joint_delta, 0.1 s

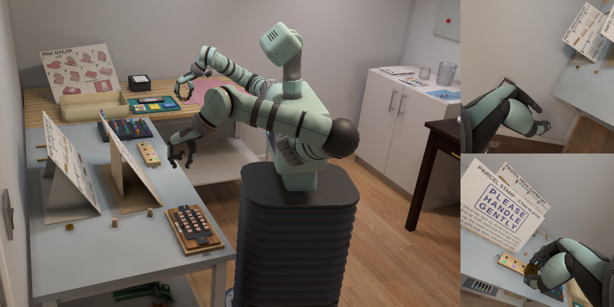R joints 7 76 29 126 110 -110 66, 395 -402 303, 0 0 -100, 100 -1 0, 18, tips 13 23 104, 20 54 106, 5 53 105. L joints 59 123 -34 117 130 -74 47, 402 402 409, 1 0 -100, -100 0 -1, 10, tips 13 -23 105, 12 -55 105, 5 -37 62. Torso joints 249. Base. Camera 396 1469 970, -10 -89 -44, -100 8 5

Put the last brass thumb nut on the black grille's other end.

R499501501501501500501485t501516495i498490497m500492497 L501502499500501501499500t500500500i500500500m500500500 B510497440
